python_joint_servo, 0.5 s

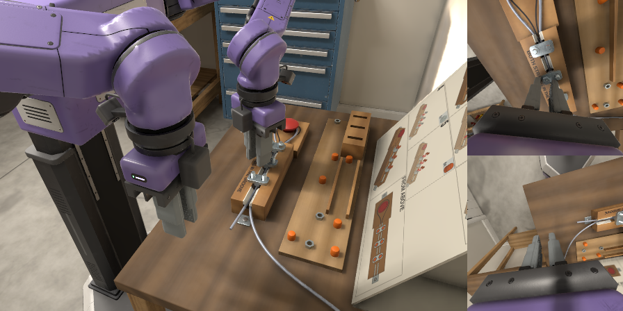R joints 159 54 26 121 -35 -88 68, 418 -277 143, 0 0 -100, 1 100 0, 18. L joints 105 17 75 103 -51 -92 -8, 421 -15 60, 0 0 -100, 89 -47 0, 20. Torso joints 706. Base. Camera 623 -520 472, -36 71 -60, 91 42 -5
right.servo_j([2.782, 0.945, 0.445, 2.120, -0.603, -1.538, 1.190])
right.gripper.move(0.018)
left.servo_j([1.833, 0.301, 1.310, 1.792, -0.882, -1.608, -0.141])
left.gripper.move(0.020)
torso.move(0.706)
base.move(0.000, 0.000, 0.000)

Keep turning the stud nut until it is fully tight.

right.servo_j([2.781, 0.945, 0.445, 2.121, -0.605, -1.536, 1.190])
left.servo_j([1.677, 0.360, 1.460, 1.835, -0.942, -1.779, -0.969])
left.gripper.move(0.000)
